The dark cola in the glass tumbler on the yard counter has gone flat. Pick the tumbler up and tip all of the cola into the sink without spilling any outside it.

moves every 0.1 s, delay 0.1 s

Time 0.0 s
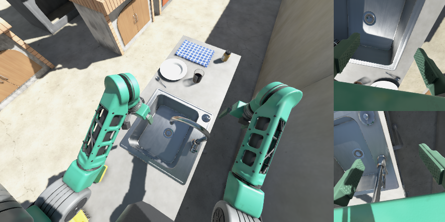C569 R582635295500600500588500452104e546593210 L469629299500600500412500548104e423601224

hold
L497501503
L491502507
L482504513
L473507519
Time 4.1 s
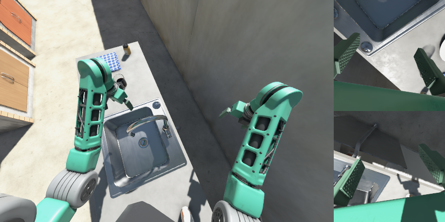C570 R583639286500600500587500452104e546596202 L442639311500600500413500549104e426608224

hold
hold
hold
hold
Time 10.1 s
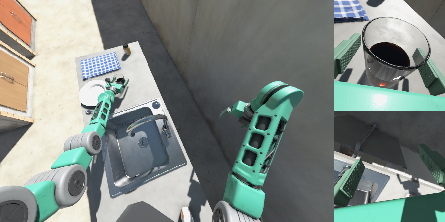C568 R585636291500600500588500452104e549594206 L410690398516532593599500483093e419620261

L500501501
hold
L500500500500500500460
L500500500500500500460
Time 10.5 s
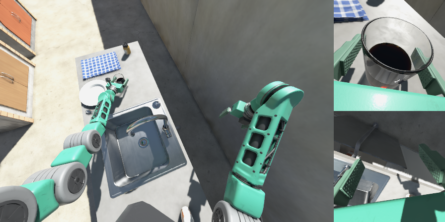C568 R585636291500600500588500452104e549594206 L410691399516532593599500483088e418619262

L500500500500500500460
L500500500500500500460
L500500500500500500490
L500500500500500500490
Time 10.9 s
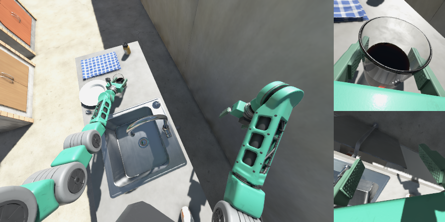C568 R585636291500600500588500452104e549594206 L410691399516532593599500483076e418620262

L500500500500500500490
hold
L500498500
L500494500
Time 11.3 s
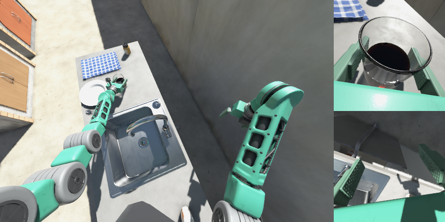C568 R585636291500600500588500452104e549594206 L410691398516532593599500483076e418620262

L500487501
L500478502
L500475502
L500478500
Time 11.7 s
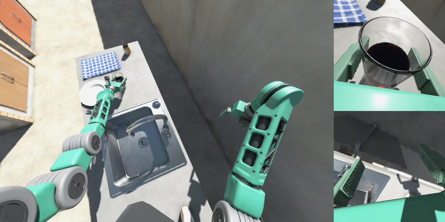C568 R585636291500600500588500452104e549594206 L410683398516532593599500483076e419618259

L500486500
L499492501
L499497501
hold
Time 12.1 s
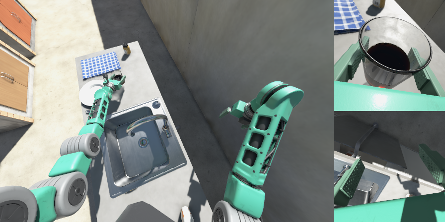C568 R585636291500600500588500452104e549594206 L410681398516532593599500483076e419617258

hold
L503499490500501500500
L508499479500503500500
L514500461500509500500
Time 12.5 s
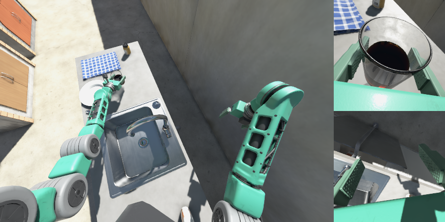C568 R585636291500600500588500452104e549594206 L411680395518533593598500481076e420617254

L519500450500516500500
L521498444501520500500
L522498442501522500500
L522498441501522500500
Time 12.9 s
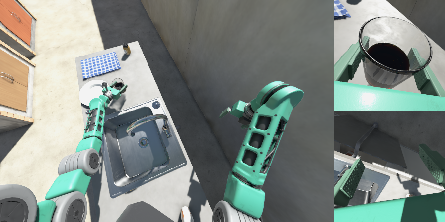C568 R585636291500600500588500452104e549594206 L419680373539533586591500458076e422618239

L522498440500522500500e506497472
Re500499499 L522498439501522500500e507495476
L522498439501522500500
L521497439503521502500
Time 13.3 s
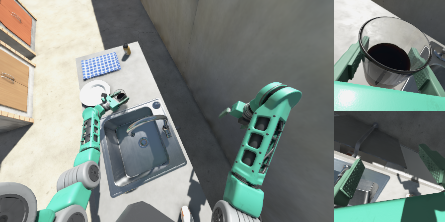C570 R583639287500600500588500452104e546597202 L426683346563533571575501433076e422620225

L520496438505520505500
L519496439509518507500
L517496444511515508500
L513497455512511508500
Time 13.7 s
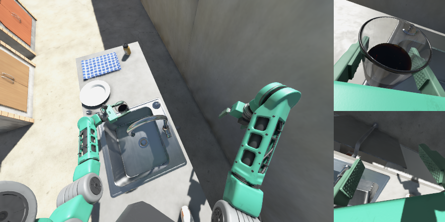C570 R583639286500600500588500452104e546597202 L434682320575533557554517418076e429618213

L510497468512509508500
L505499484514508509500
L501499497516507511500
L499500503517507512500
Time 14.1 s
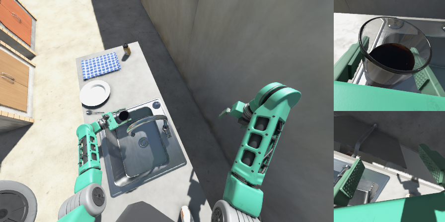C570 R583639287500600500588500452104e546597202 L436682314577533555544536418076e432618208

L500501504516507512500
L501503503516507511500
L501502503516507511500
L500502502516506511500
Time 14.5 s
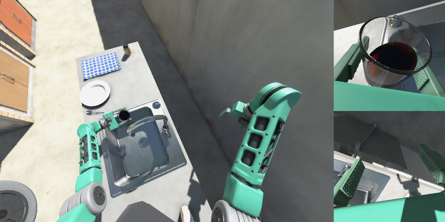C570 R583639286500600500588500452104e546597202 L436683316577532555526563426076e432620209

L500501501515506511500
L501502500514506510500
L501500501513505509500
L502500501512505508500
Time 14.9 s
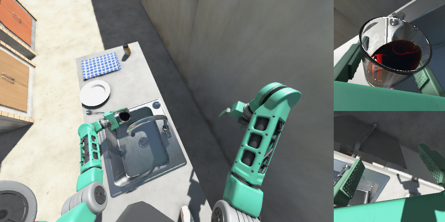C570 R583639287500600500588500452104e546597202 L436683316577532555511578439076e432621209

L502499500511505508500
L502499500511505508500
L502498499511504508500
L502498498511504508500
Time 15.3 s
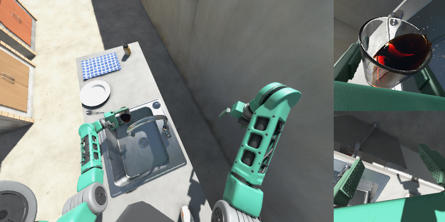C570 R583639287500600500588500452104e546597202 L437683316577532555500586449076e432621208

L502497498511504508500
L502496499511505508500
L502496498511505508500
L502495498511505508500
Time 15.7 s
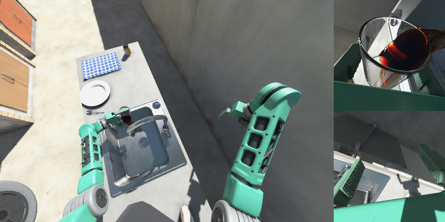C570 R583639287500600500588500452104e546597202 L438682315577533555486593465076e433621206

L503495497511505508500
L503494497511505508500
L502494497511505508500
L502494497512505508500
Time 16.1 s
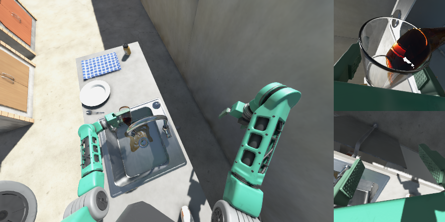C570 R583639286500600500588500452104e546597202 L439680313577533555473594481076e434621204

L503494497513505509500
L504493495514506510500
L504494494516506511500
L504494493516507511500
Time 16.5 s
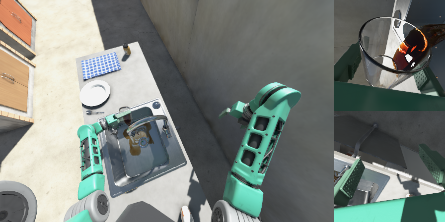C570 R583639287500600500588500452104e546597202 L441678311577533555459591503075e436621201

L503495494516507511500
L503495494516507512500
L503496493516507511500
L503497493514506510500
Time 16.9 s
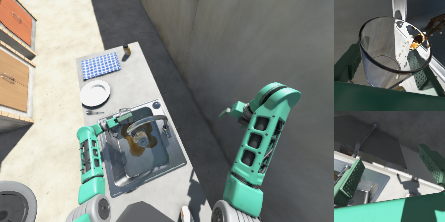C570 R583639286500600500588500452104e546597202 L442676308577533555447581526075e437620198

L501497495511504508500
L500497498507502504500e503503497
L500499499503501501500
hold
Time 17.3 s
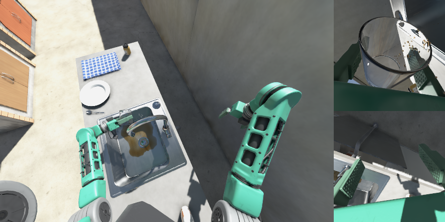C570 R583639286500600500588500452104e546598202 L442675308577532555444575534075e439621197

hold
hold
L500500500493497495500
L500500500485494489500
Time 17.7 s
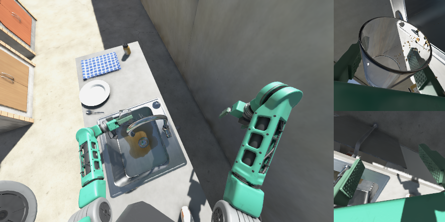C570 R583638287500600500588500452104e546597202 L442674308577532555445577532075e438620197

L500499500474489482500
Re500499500 L500499500467486477500e500501499
L500499500464485474500
L500500500463484472500
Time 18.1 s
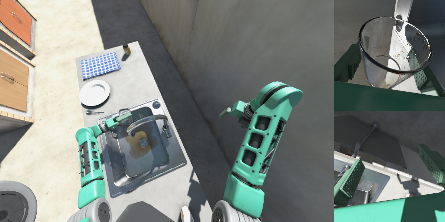C570 R583638286500600500588500452104e546596202 L442674307577533555469594487075e438620197

L500499500463484473500
L500500500463484473500
L500499500463484473500
L499499502465485474500
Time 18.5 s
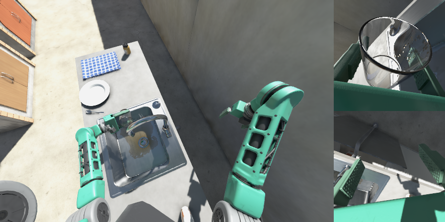C568 R585636291500600500588500452104e549594206 L445672311576532556517574434075e441615200

L495498513474486481500
L490498525484488488500
L485498535489488491500
L483498539489487491500
